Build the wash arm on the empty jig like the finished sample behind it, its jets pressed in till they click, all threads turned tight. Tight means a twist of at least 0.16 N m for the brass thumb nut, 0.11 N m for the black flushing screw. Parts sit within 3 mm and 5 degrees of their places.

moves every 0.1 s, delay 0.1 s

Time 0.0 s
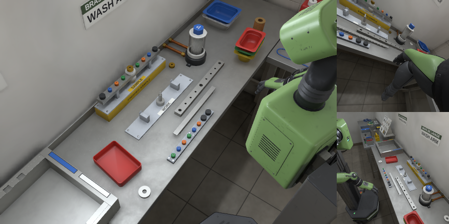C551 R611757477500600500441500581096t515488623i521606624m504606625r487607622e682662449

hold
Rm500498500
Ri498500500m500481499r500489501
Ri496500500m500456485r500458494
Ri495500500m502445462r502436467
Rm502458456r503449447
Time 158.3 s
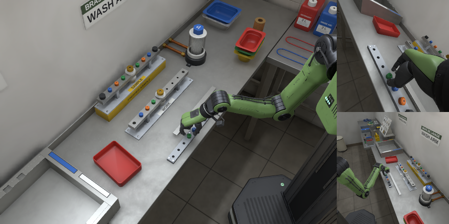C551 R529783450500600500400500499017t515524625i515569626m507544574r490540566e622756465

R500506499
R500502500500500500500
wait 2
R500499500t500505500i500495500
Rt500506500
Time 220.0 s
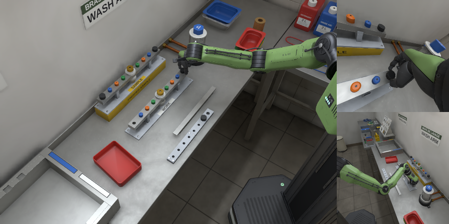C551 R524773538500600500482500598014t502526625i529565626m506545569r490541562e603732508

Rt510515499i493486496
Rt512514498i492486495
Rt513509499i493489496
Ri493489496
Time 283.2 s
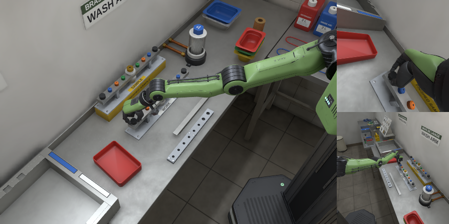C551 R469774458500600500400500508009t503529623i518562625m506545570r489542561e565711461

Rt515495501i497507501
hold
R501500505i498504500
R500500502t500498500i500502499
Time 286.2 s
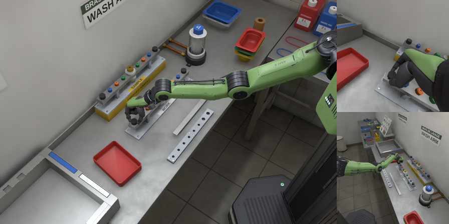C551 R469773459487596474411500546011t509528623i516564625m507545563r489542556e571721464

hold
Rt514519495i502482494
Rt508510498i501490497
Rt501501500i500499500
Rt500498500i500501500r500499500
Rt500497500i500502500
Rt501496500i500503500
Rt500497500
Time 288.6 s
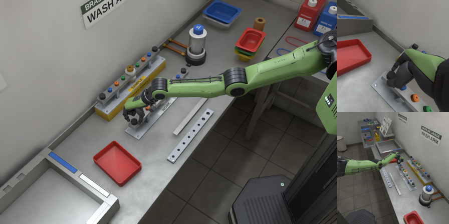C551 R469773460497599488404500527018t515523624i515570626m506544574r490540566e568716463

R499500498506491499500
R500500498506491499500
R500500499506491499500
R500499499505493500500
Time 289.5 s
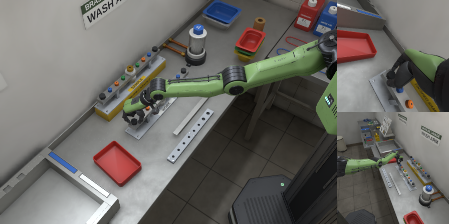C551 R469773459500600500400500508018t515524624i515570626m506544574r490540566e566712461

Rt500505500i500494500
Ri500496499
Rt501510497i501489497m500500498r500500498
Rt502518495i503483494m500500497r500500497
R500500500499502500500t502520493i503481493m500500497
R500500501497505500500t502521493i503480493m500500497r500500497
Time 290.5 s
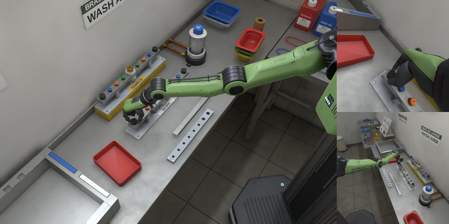C551 R469773460499600493402500518011t513528624i515564625m506544569r490540561e566713462

R501500502493510502500t505520494m500500497r500501497
R501500502493510502500
R501500502493509502500t508520494m500500497r500501498
R501500502493509503500
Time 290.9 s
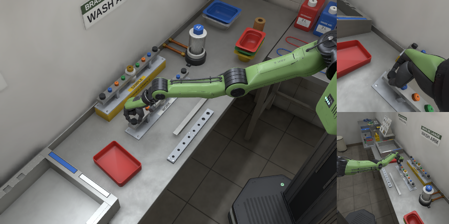C551 R469773459495598484405500532011t510528624i515564625m507544565r490541558e568717463

R502500502493509503500
R502501503494509503500t511520494m500501499r500501499
R501501503495507502500
Rt514520495
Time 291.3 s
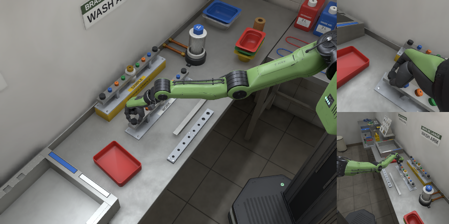C551 R469773459488596475410500544010t508529623i515564625m507544563r490542556e571721464

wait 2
R501500502t512516496i502485495
Rt505506499i501494499
Rt500499500i500501500
Rt500498500i499502500
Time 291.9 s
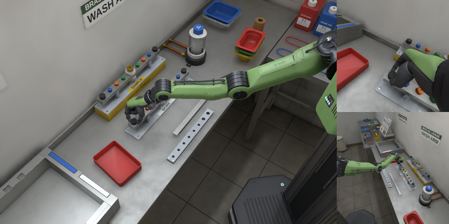C551 R469773459487596474411500546011t508529623i516565626m507545563r490543556e571721464

Rt500497500i499503500
Rt500496500i500503500
hold
hold
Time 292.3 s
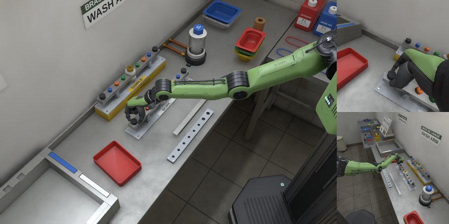C551 R469774460487596474412500547017t508525623i515569626m507545563r490543556e572722464

Rt503499500m500499504r500499504
Rt505499501m500500506r500499505
Rt506499501m500500506r500499505
Rm500500506r500499505
Rt503500500m500499504r500499505
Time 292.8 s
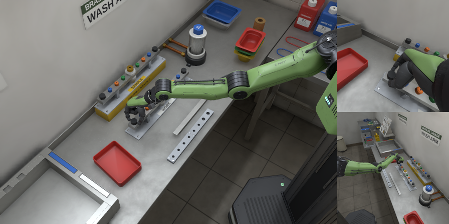C551 R469774460486596474412500547019t512523624i516570626m507545568r490542560e572722464

Rt501498500i499503500m500499504r500499504
R500498500t501489500i499511500
R500494500i500511500
R501488500500501500500
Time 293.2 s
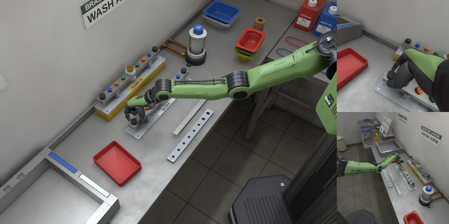C551 R469773460486596474412500547023t514520624i515574626m507544573r490541565e572722464

R503481500499502501500
R509474500498504502500
R517469500496506502500
R526467500494508503500
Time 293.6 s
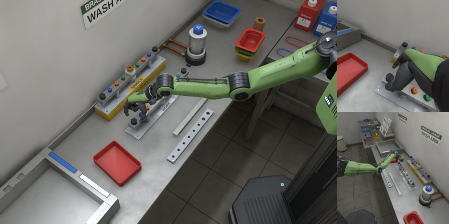C551 R471765460484595473413500550035t515512624i515581626m507544574r490541566e574725465

R531467500493510504500
R530470500493509504500
R527473500494507504500
R522478500495506503500
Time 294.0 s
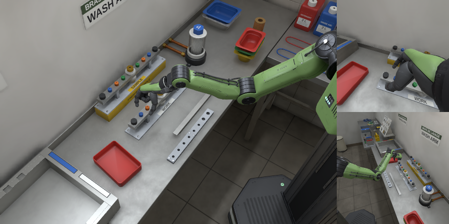C551 R483751460474591467421500561035t515512624i515581626m507544574r490541566e584735469

R518482499496505503500
R514486499497503502500
R511490499498502502500
R506494499
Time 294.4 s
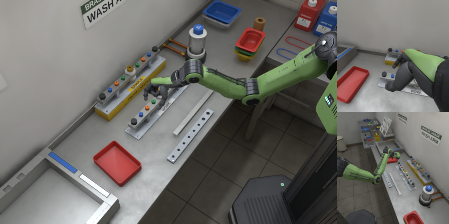C551 R491743460467587464426500567035t515512624i515581626m507544574r490541566e589739471

R502498499499501500500
hold
hold
hold
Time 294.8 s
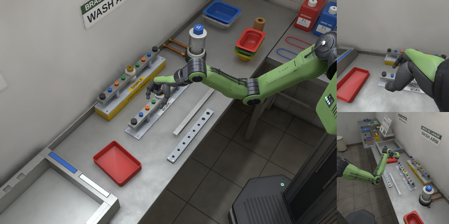C551 R492741460466587463427500568035t515512624i515581626m507544574r490541566e589739472

hold
hold
hold
hold
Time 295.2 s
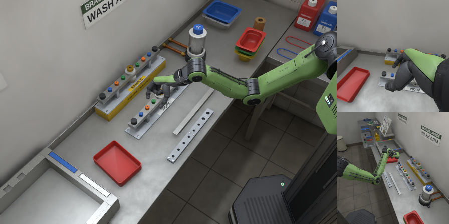C551 R492741460466587463427500568035t515512624i515581626m507544574r490541566e589739472

hold
hold
hold
hold
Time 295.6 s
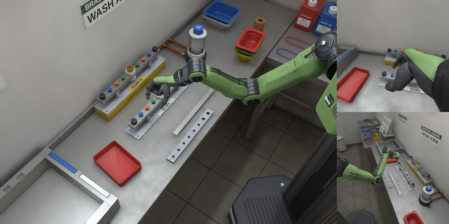C551 R492741460466587463427500568035t515512624i515581626m507544574r490541566e589739471

done
